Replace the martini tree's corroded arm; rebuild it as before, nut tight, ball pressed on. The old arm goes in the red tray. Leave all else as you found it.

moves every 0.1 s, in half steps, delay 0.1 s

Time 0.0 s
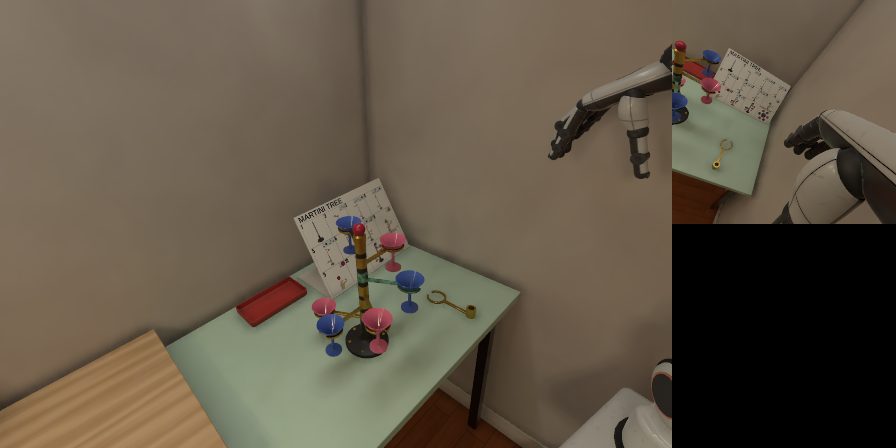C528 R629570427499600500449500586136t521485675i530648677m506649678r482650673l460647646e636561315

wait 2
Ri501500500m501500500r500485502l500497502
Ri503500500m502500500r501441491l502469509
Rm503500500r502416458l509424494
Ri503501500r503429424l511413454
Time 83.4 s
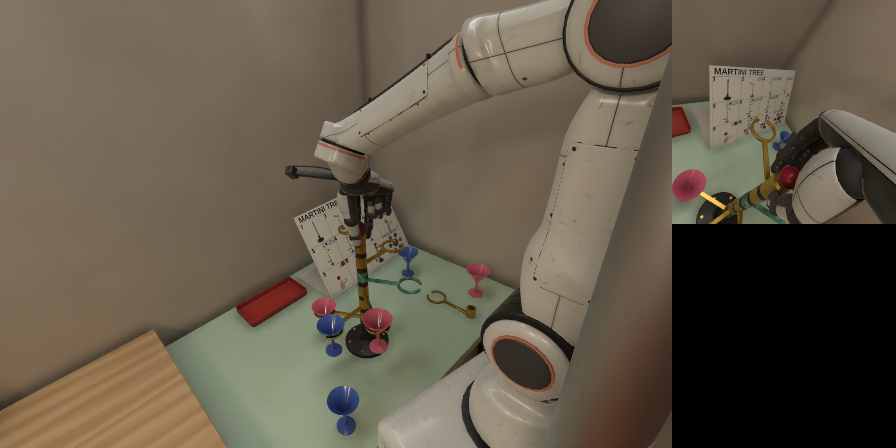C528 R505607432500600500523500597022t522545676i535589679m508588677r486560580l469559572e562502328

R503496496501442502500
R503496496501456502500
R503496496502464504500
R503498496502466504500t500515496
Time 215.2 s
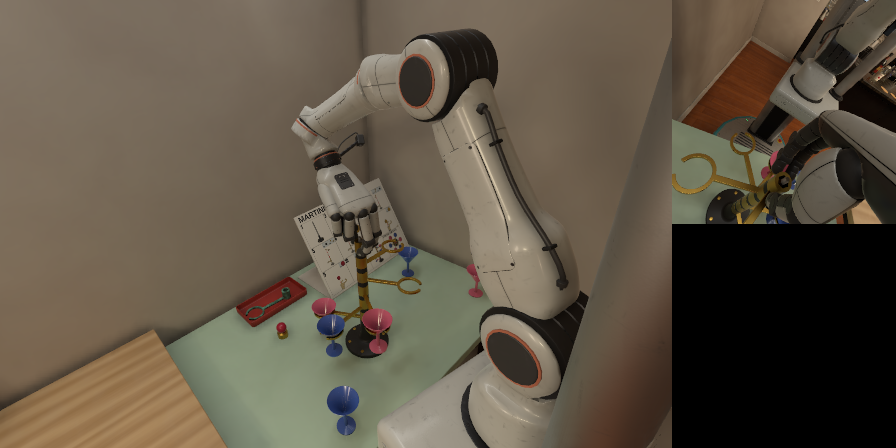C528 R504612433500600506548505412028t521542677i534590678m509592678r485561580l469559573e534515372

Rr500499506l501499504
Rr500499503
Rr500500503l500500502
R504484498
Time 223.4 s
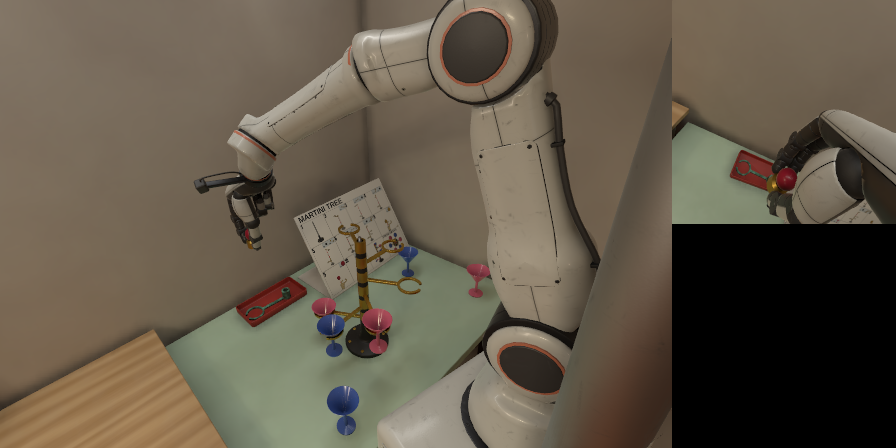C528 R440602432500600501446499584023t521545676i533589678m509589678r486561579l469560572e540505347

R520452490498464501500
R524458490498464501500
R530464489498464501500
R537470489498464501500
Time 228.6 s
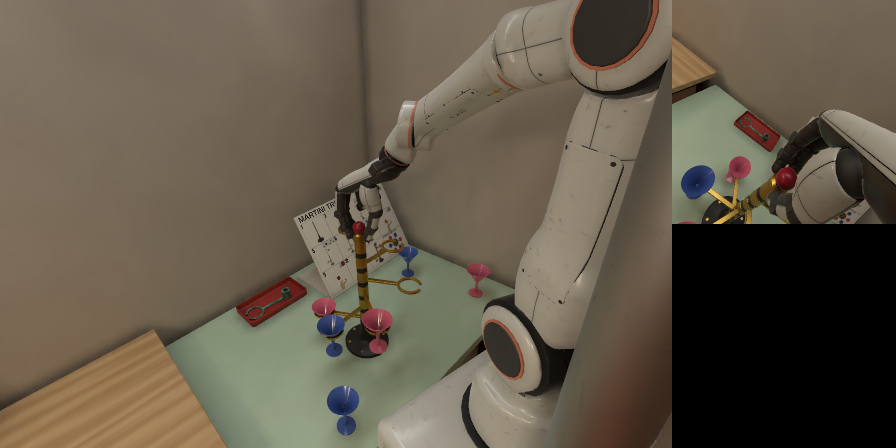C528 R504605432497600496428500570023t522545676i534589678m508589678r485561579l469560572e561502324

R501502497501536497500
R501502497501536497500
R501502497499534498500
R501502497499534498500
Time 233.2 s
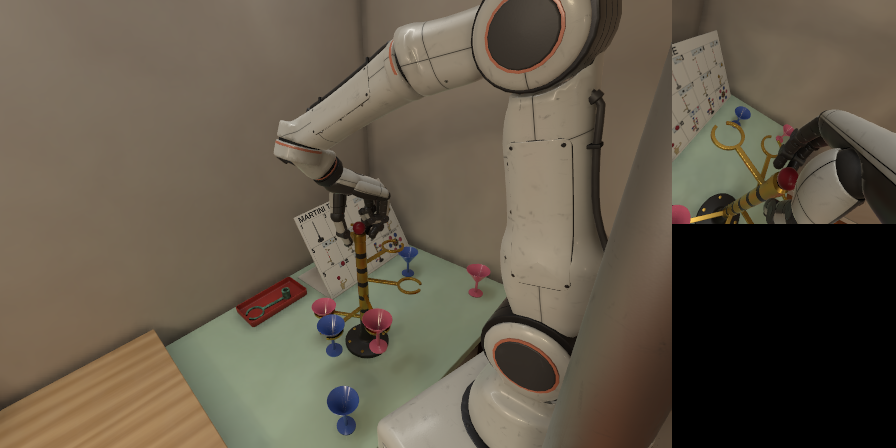C528 R504606432500600500576500565043t522534677i534598678m509598678r486557594l470555584e550503340

R503498496501410502500
R504496498504422503500
R504496498504432503500
R504496498502442504500
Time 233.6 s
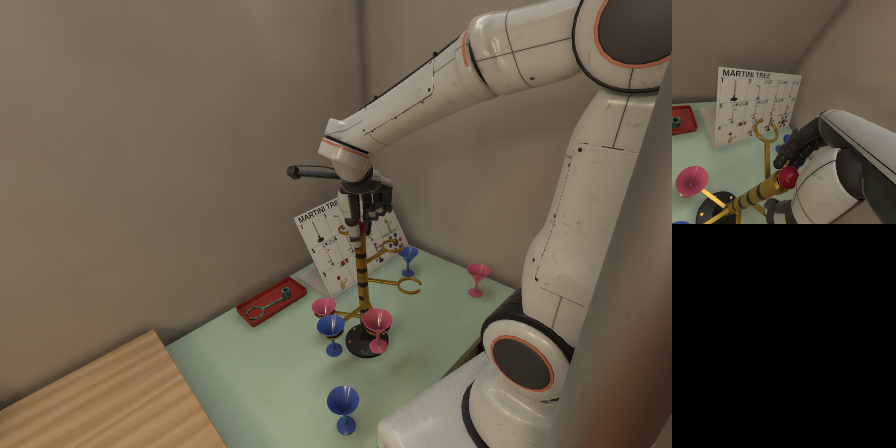C528 R504606432501600499517501599043t522534677i534598678m509598678r486557594l470555585e564502326

R503496501502456504500
R503496501503464501500
R503498501501466502500
R503500501501466502500
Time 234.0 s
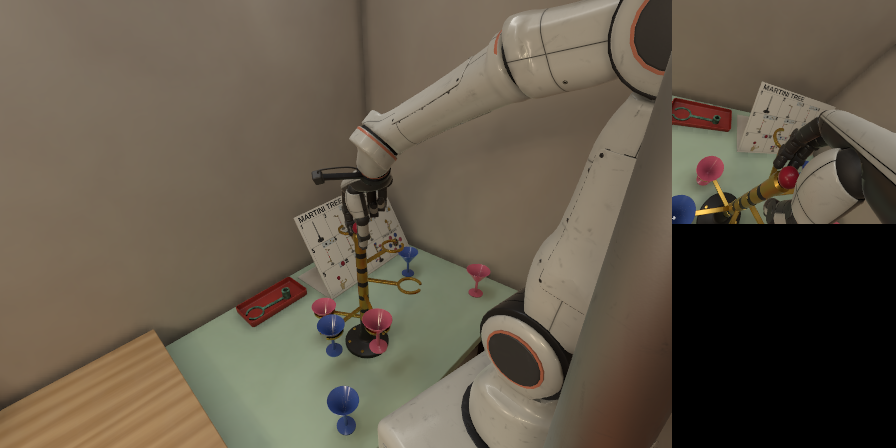C528 R505606432501600500480501598043t522534677i534598678m509598678r486557594l470555585e567503320

R503498501501468502500
R503498501501466502500
R504498503501466502500
R504498503501468502500
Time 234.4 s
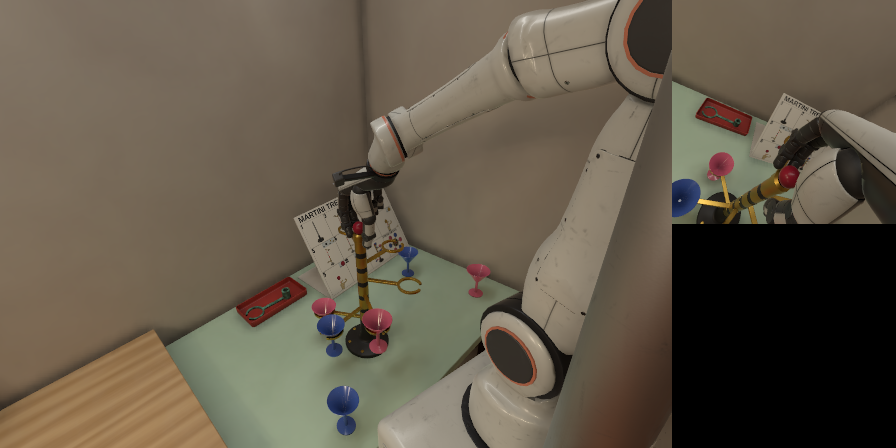C528 R505606432501600500455501589043t522534677i534598678m509598678r486557594l470555585e565503318

R503498501499468503500
R502500499498466501500
R500500500498466501500
R501500502499460503500
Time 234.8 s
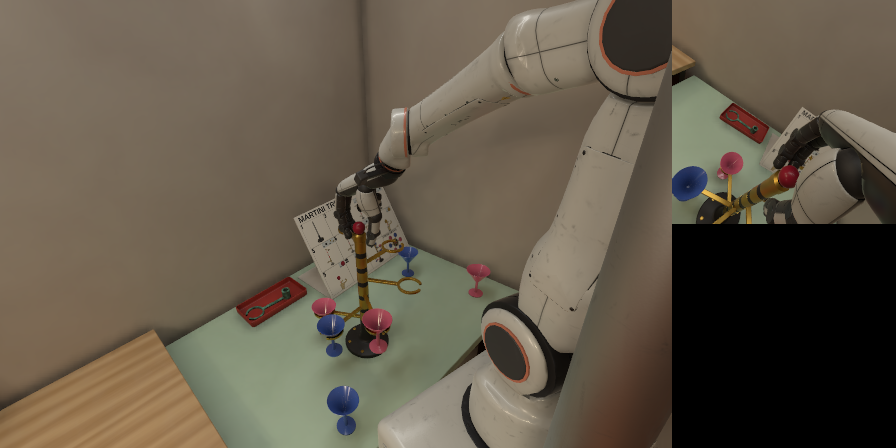C528 R505606432500600500434500575043t522534677i534598678m509598678r486557594l470555585e563503321

R503500501499452503500
R501498502499450503500
R501500502498448501500
R503502501497436499500
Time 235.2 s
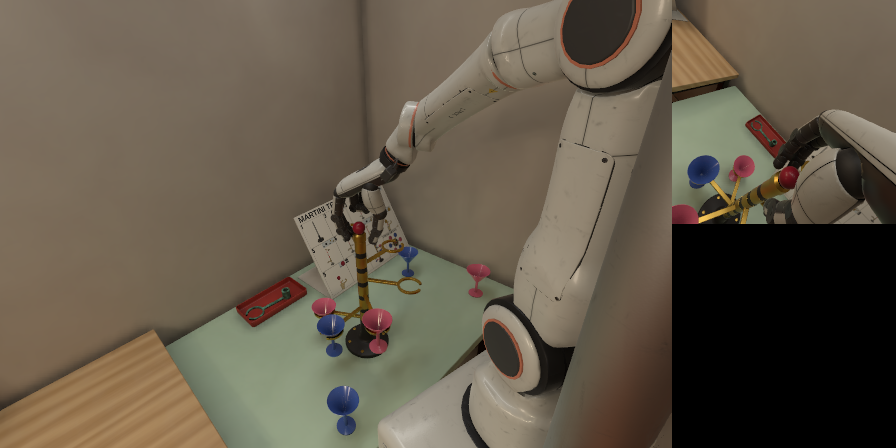C528 R504606432499600501412499548043t522534677i534598678m509598678r486557594l470555585e560502328

R503502501497422499500
R501502502497412499500
R501502502497406499500
R503502501497400499500
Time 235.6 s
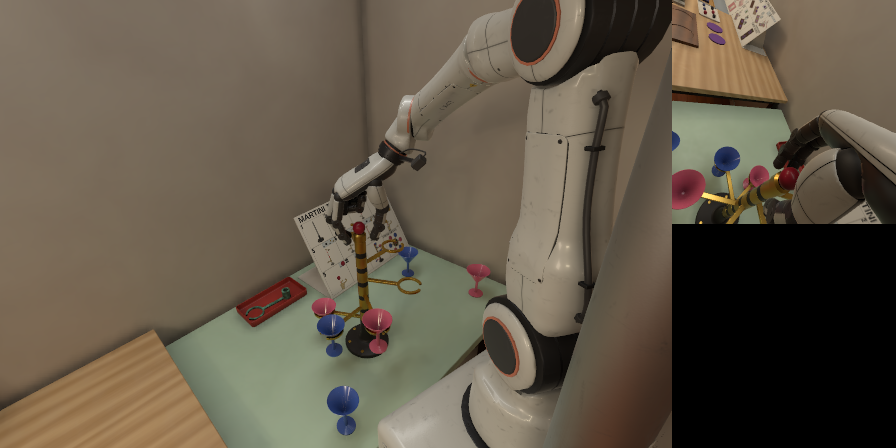C528 R504606432500600502400500494043t522534677i534598678m509598678r486557594l470555585e556503345

R503502501495398498500
R501502502495422498500
R500502500495464498500
hold
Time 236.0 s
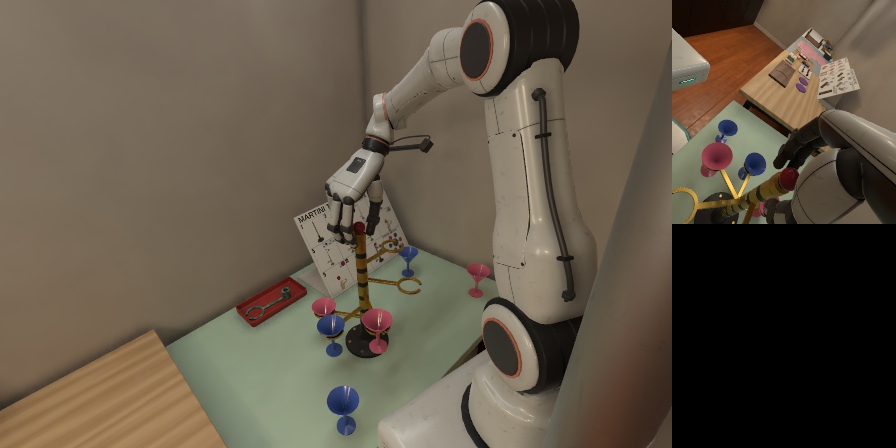C528 R504606433498600502427500432043t522534677i534598678m509598678r486557594l470555585e551508364

R503500496498500496500
R502500499
hold
Rt500506500i500493500m500495500
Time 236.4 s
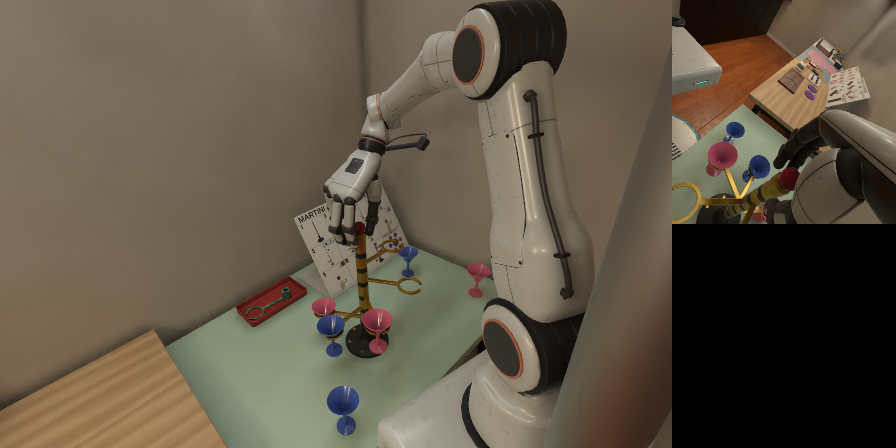C528 R504606433499600500430500429043t522534677i534598678m509598678r486557594l470555585e550509366

Rt500512500i500488500m500489500
Rt500512500i500487500m500488500
Rt500511500i500493500m500489500
Rt500502499i499498499m500498499
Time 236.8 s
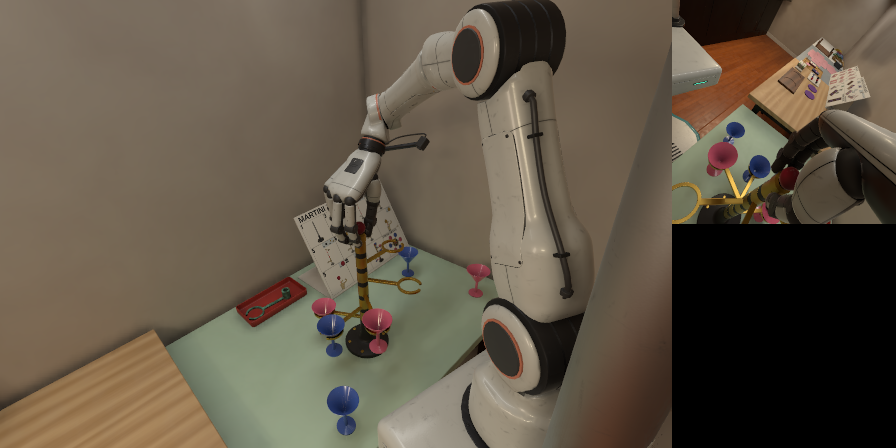C528 R504606433500600500430500429025t522543677i534589679m509590678r486557594l470555585e550509366

Rt501509497i499495498m499496497r500500497l500500497
Rt501516494i498492497m499493495r500500496l501500496
Rt502518494i498491497m499491496r500500496
R502498499500522500500t501516495m500491497r500500496l501501496
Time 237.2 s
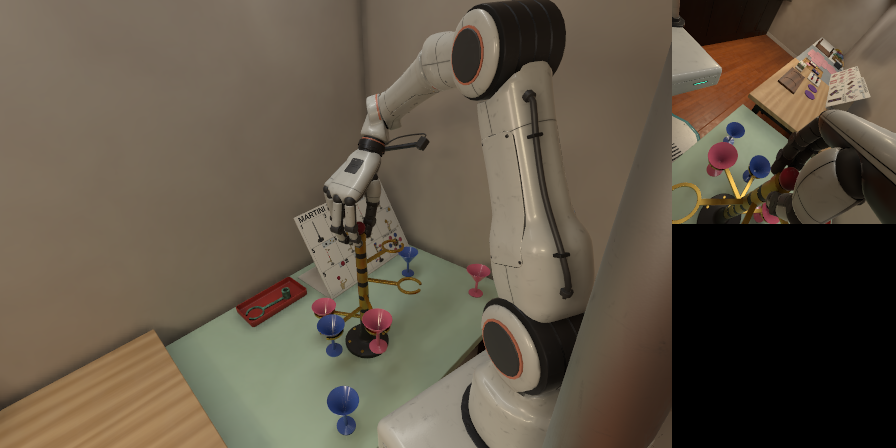C528 R504606433500600500430500429023t522544677i534587678m509589678r486557592l470556582e550509366

R501498497500564500500t501512497i499492498m500493498r500500496
R503498496500594500500t501514497m500492498r500500496l501501497
R503496496503604501500t501516496i499491498m500491497r500501496l500501497
R503498496504598500500t502518495i498490497m500490496r500501496l500501497
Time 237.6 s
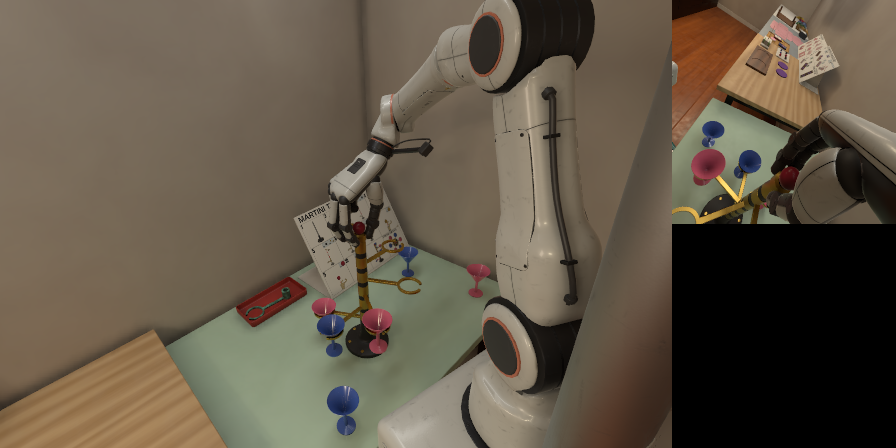C528 R504606433500600499407500462023t521544676i534587678m509589678r486557587l470557578e553506357

R503498496505592502500r500501496l500501497
R503498496505584502500r500501496l500501497
R503498496504570500500
R504498498503556501500r499502498l500501498
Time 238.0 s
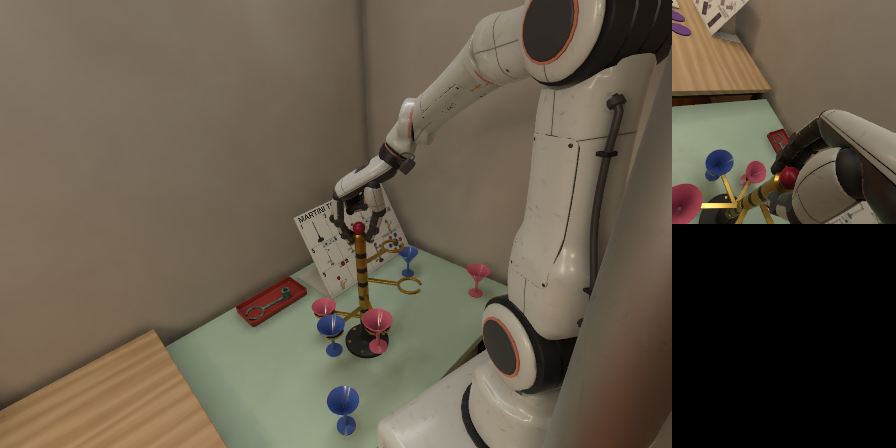C528 R504606432500600499405500531022t521545676i534587678m509589678r486558582l470558574e558502336

R504498498503554501500
R503498496504550498500
R503498496504542498500r500502499
R504498498502536499500
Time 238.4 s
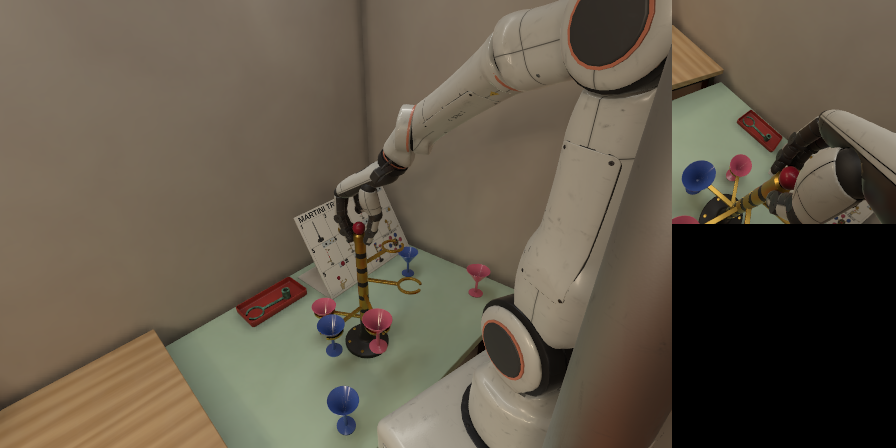C528 R504607432499600499425500566022t522545676i534587678m509589678r486560580l469559572e561502324

R504498498502532499500
R504498498501532497500
R504498498501534497500
R503498496502532499500
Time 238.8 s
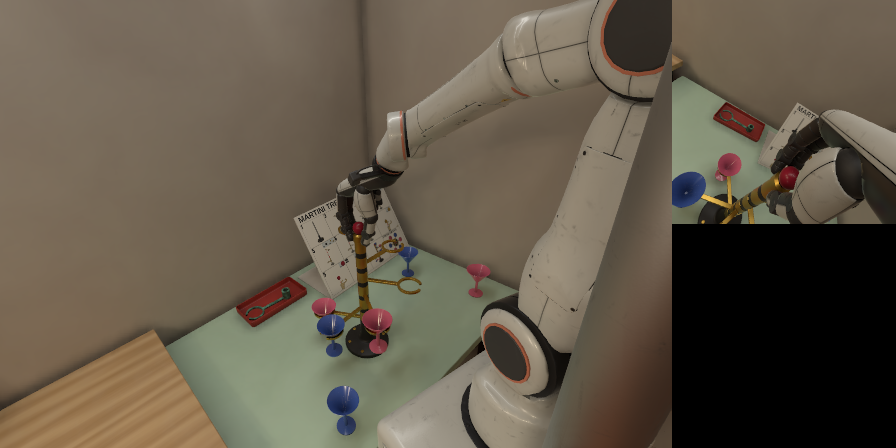C528 R504607432499600499445500584022t522545676i534588678m509589678r486561580l469559572e564503320

R503498496502532499500
R503498496499534498500
R503498496499534498500
R504498498501534497500
